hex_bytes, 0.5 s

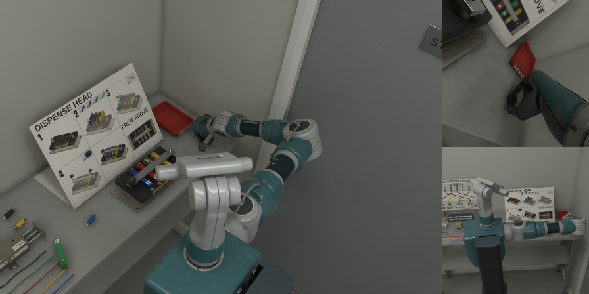R 95 1314 1267, 20 94 27, -79 -1 61, 13, tips 16 26 124, 16 64 125, 6 45 62, -10 43 56, -22 42 51. Base. Camera 1331, 9 73 68, 99 -12 0

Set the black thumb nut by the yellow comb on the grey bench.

800800800800800800C567F76E88307E29298408007F981A8017F181B8047F380C800800800
